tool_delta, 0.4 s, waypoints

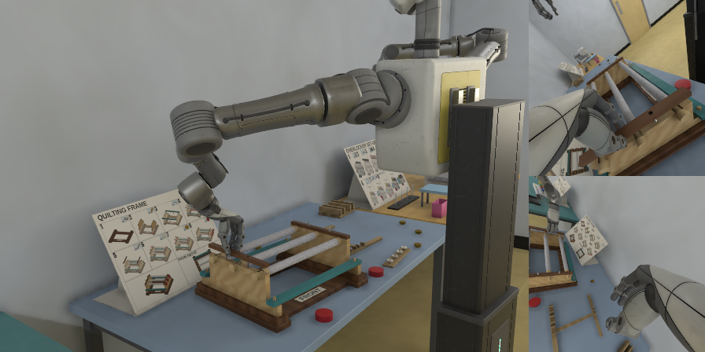R 371 206 1984, 1 100 0, -100 1 8, 31, tips 15 27 134, 25 74 136, 6 74 136, -11 74 131. L -112 552 1457, 2 100 0, -71 1 -70, 13, tips 16 -35 135, 26 -64 136, 7 -65 135, -11 -64 132. Base. Camera 739, -1 22 98, 100 3 0

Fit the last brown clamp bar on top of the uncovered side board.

R500500500500500500501t500499500i500500500m500499500 L500501513500500500487t501482495i498510496m500502499r500504499 B500500500
